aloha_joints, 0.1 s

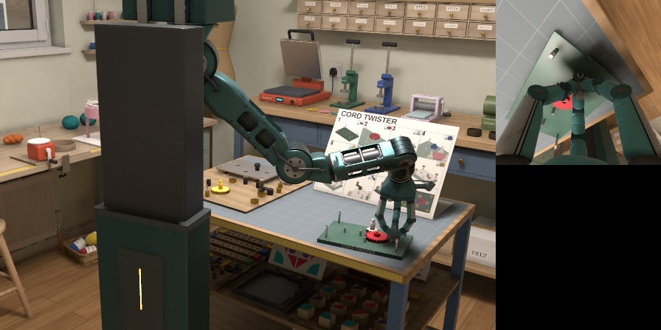R joints 67 39 66 37 -90 113, 348 -457 50, -1 0 -100, -100 -8 1, 8, tips 0 -10 152, 12 7 151, -11 6 151. Torso joints 720. Base. Camera -1104 -643 651, 88 37 -29, 40 -92 2
[1.162, 0.676, 1.147, 0.644, -1.565, 1.981, 0.05, 0.000, -0.010, 0.152, 0.012, 0.007, 0.151, -0.011, 0.006, 0.151, 0.720, 0.000, 0.000, 0.000]

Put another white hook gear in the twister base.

[1.162, 0.674, 1.128, 0.644, -1.547, 1.968, 0.00, 0.000, 0.001, 0.146, -0.005, 0.000, 0.142, 0.006, 0.000, 0.142, 0.720, 0.000, 0.000, 0.000]
